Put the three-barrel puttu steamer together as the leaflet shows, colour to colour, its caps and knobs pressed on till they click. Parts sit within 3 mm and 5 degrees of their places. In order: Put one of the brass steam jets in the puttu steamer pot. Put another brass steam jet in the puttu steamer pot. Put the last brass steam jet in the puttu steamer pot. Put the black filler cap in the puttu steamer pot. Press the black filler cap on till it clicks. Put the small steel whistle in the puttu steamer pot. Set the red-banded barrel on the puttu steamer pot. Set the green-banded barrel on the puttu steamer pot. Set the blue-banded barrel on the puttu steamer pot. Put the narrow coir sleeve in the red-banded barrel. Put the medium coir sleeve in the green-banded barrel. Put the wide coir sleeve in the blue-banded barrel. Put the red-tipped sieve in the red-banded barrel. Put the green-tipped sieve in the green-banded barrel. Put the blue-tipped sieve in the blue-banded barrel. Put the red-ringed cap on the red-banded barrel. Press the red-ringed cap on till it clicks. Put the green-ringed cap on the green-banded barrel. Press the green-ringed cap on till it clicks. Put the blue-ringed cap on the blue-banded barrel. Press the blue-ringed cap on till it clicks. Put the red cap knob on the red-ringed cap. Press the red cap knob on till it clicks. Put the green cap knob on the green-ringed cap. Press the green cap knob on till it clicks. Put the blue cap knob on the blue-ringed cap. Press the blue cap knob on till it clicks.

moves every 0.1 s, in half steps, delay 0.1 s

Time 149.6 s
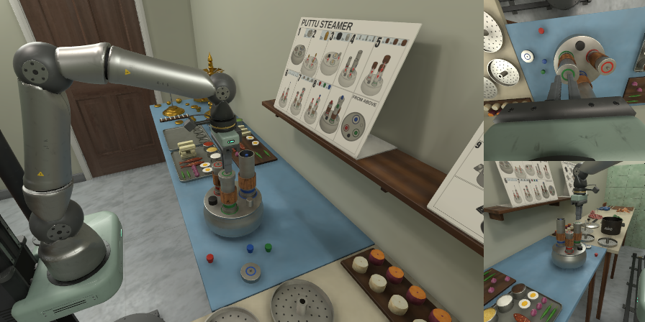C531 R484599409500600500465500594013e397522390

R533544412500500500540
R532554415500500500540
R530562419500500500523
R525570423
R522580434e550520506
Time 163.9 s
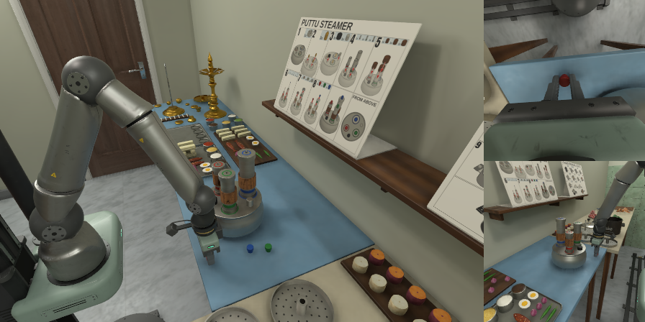C531 R468663381500600500465500594020e417530392

R500496500
R500478500
R499454503
R496428514
R494408526
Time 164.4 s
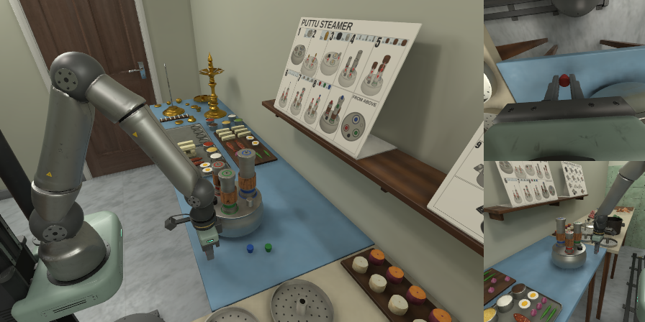C531 R467655382500600500465500594020e412528392

R491402537
R492404542
R490406547
R490408552
R492412558
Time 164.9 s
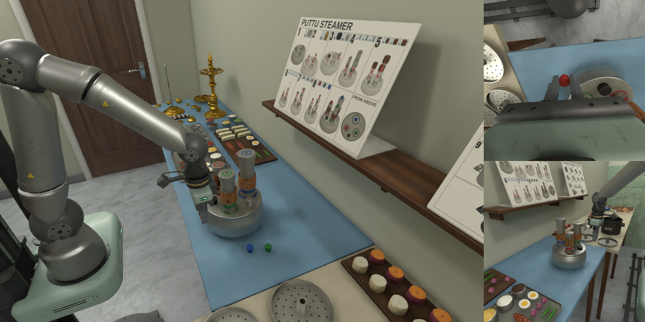C531 R465628393501600500465500594020e391520385

R494414561
R499418567
R505426573
R515440583
R527454588
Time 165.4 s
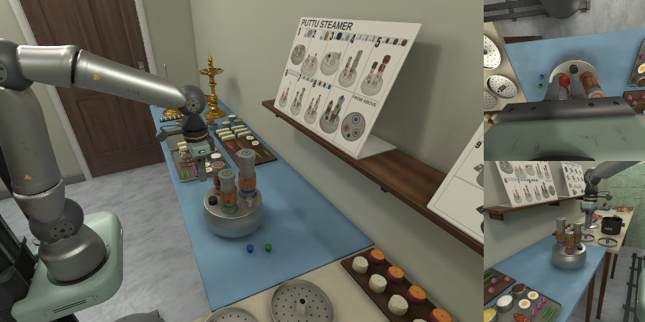C531 R465605412500600500465500594020e384519382

R535474590
R538492587
R530512564
R519522537
R509516516
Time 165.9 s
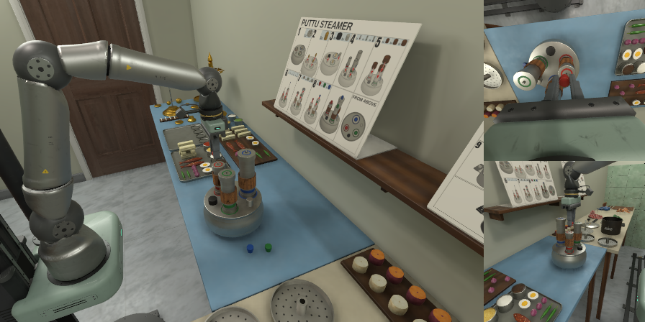C531 R474602433500600500465500594020e394522395

R502508503500500500500
hold
hold
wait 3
R502508499
R502516499
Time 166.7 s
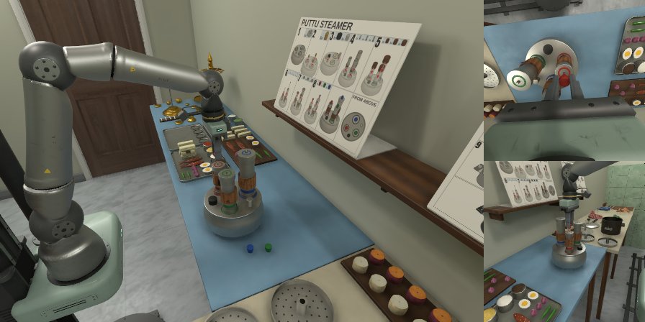C531 R475604434500600500465500594020e396523396

R502518499
R500516500
R500514500
R500512500
hold
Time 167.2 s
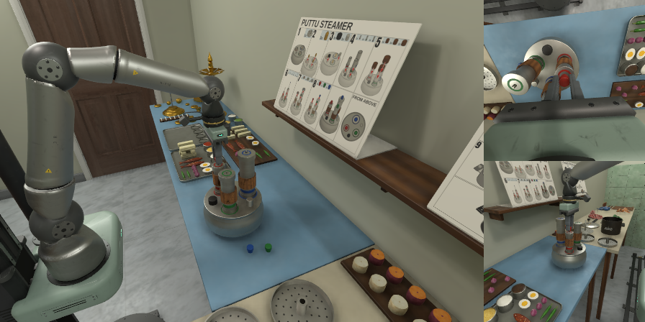C531 R475608434500600500465500594020e397523397

R500502500
hold
hold
R500500500500500500510
hold
hold
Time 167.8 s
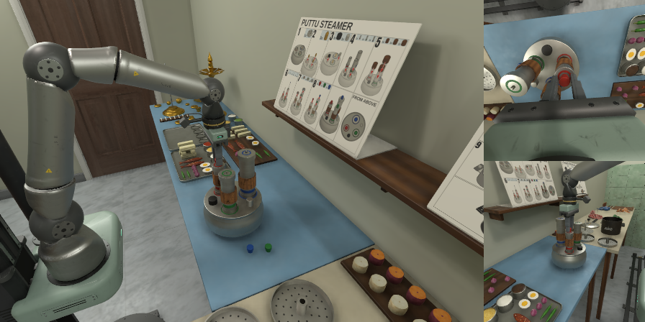C531 R475609434500600500465500594030e397523397

hold
R500492500
R500478500
R500474500
R500482500
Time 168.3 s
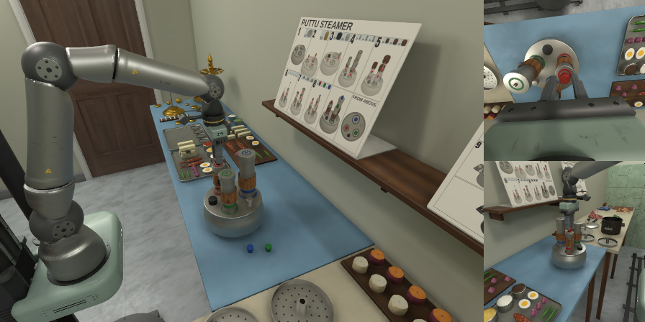C531 R475606434500600500465500594030e396523397

R500490500
hold
hold
R500502500500500500470
hold
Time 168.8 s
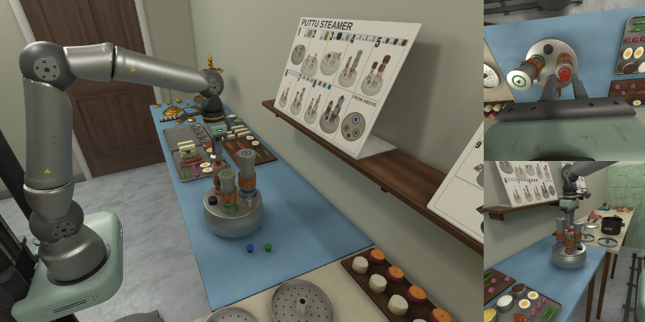C531 R475604434500600500465500594030e396523396

hold
hold
hold
R500508500
R500518500
R503520501
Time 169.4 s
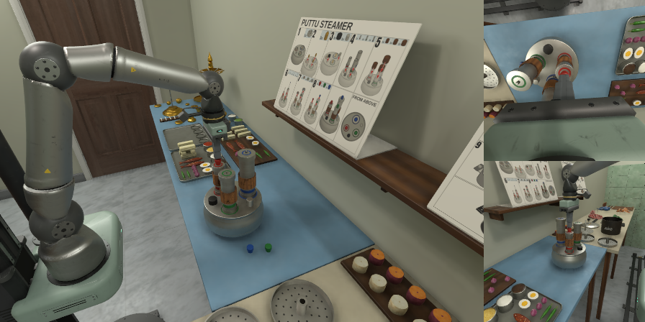C531 R475605434500600500465500594000e396523396

R500524500
R500530500
R503532501
R503534501
hold
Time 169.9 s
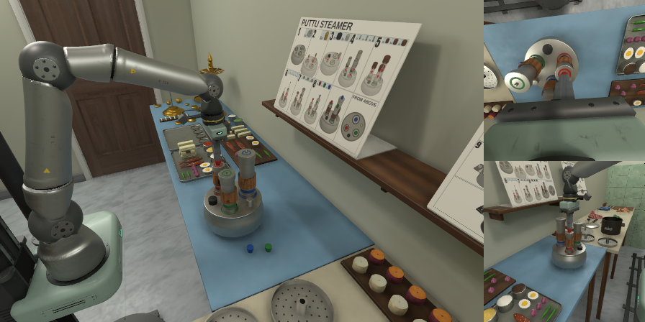C531 R475606434501600500465500594000e396523397

hold
R502512499
R505488497
R519462480
R532444459
R549462437
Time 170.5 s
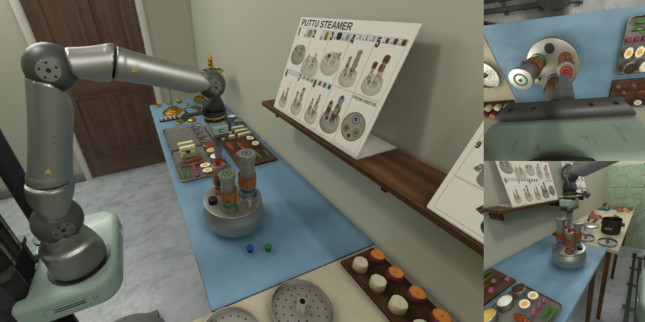C531 R476602432500600500465500594000e396523396

R564488422500500500540e530508504
R570506416e539512508
R568518417
R564534419
R563548425
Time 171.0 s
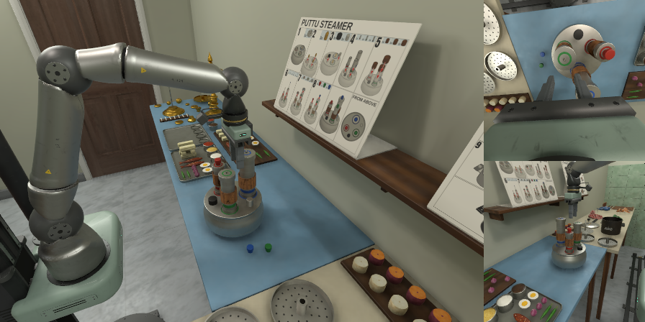C531 R493599411500600500465500594040e405526396

R557564435
R550578446
R541590458
R532598468
R523602475
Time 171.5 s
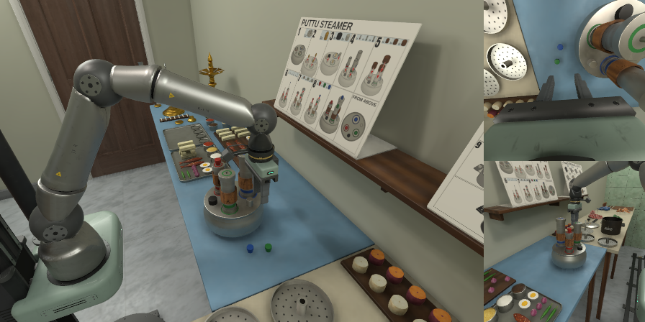C531 R508618394500600500465500594040e421533396

R518604483
R513604486
R508600491e541536511
R502578496e532530512
R501552502
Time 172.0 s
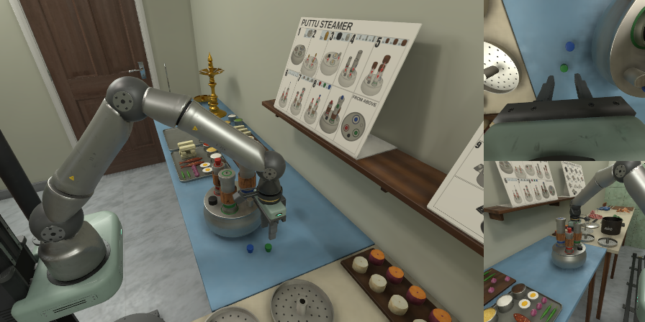C531 R512647389500600500465500594040e435543397

R500526500
R500510500
hold
hold
hold
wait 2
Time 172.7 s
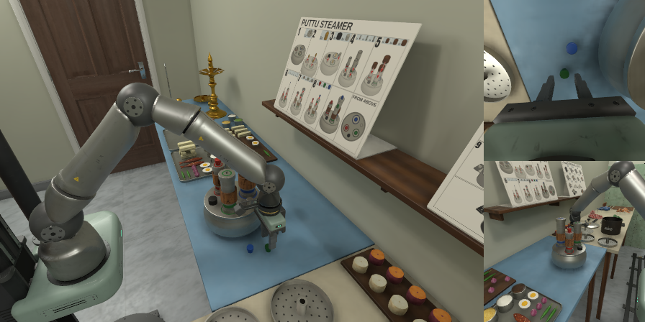C531 R512655389500600500465500594040e438546398

R500508500
R500516500
R500526500
R500532500500498500500
R500528500
R500518500
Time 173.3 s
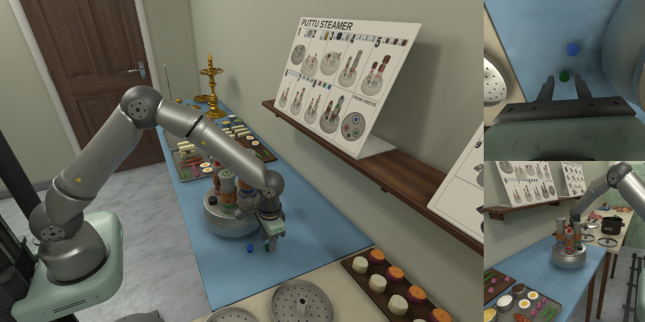C531 R513660389500600500464500593040e440548398

R500510500
hold
hold
R500500500502500499460
hold
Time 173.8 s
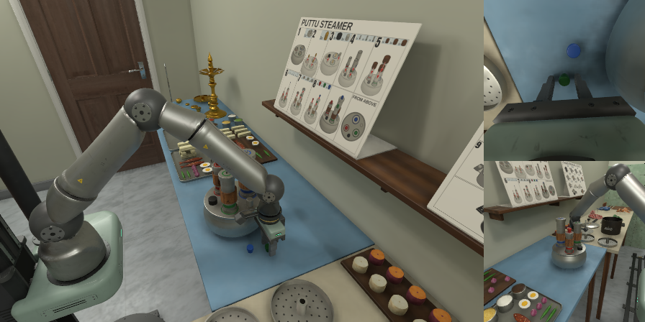C531 R513662389500600500464500593040e441549398

hold
R498500501
R498498501
R500482500
R500460500
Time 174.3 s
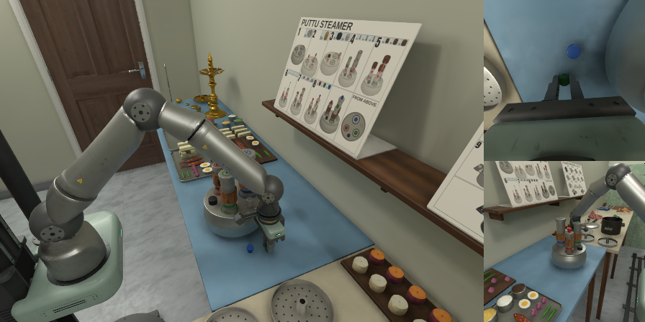C531 R512662389500600501464500593020e441549398

R497432502
R493412504
R489404504
R485404506
R483406510
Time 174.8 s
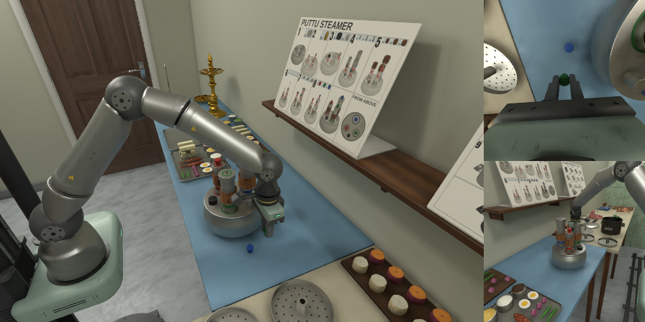C531 R511643390501600501464500593020e432540397

R478406510
R473408513
R470410517
R465414523
R459418528
